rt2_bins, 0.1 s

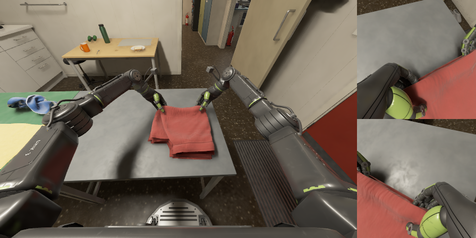R 594 -116 871, -60 47 -65, 79 24 -56, 32, tips 15 23 124, 21 71 126, 4 71 125, -12 71 121, -28 73 109. L 583 78 870, -57 -50 -65, -81 20 55, 33, tips 15 -23 124, 21 -71 126, 4 -71 125, -12 -71 122, -27 -73 109. Base. Head 0 48. Camera 104 0 1327, 67 0 -74, 0 -100 0

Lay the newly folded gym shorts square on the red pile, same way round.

0 128 127 128 128 125 128 160 128 128 128 128 128 128 128 128 128 128 128 128 128 128 128 129 128 128 128 126 128 159 128 128 128 128 128 128 128 128 128 128 128 128 128 128 128 128 128 128 128 128
